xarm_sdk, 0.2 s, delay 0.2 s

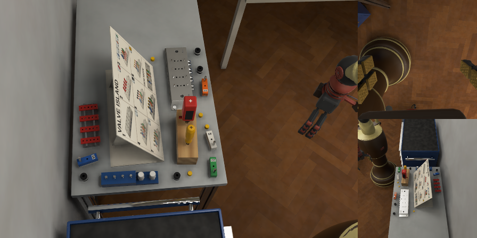R 385 -366 208, 0 0 -100, 0 -100 0, 132. Base. Camera 526 397 1280, 19 -42 -89, -85 -52 7
arm.set_servo_cartesian([385.0, -365.6, 208.2, -180.0, 0.1, 0.0])
arm.set_gripper_position(850)
base.move(0.0, 0.0, 0.0)

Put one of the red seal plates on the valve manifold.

arm.set_servo_cartesian([385.5, -365.8, 207.9, -180.0, 0.1, 0.0])
base.move(53.7, -108.5, 7.1)
